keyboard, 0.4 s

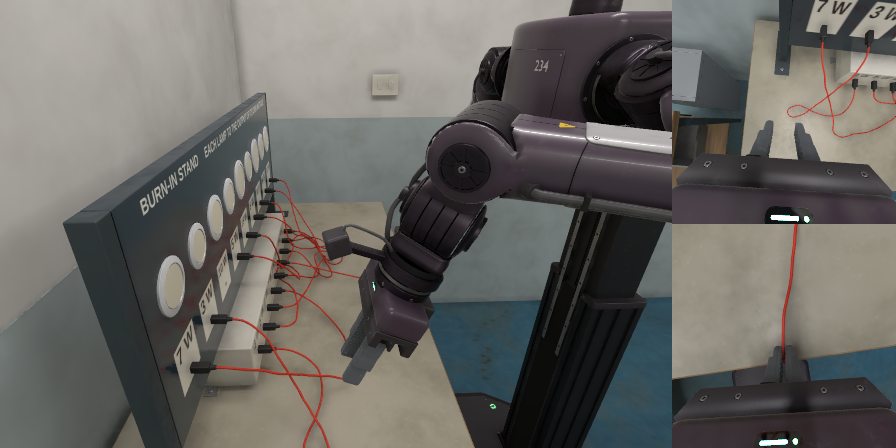R 200 582 819, -29 96 1, 4 0 100, 5. L 18 338 324, -41 91 -1, -3 0 100, 30. Base. Camera 596, 0 43 90, 100 1 0

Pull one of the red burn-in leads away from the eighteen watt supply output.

R> a1 r6 s1 x5
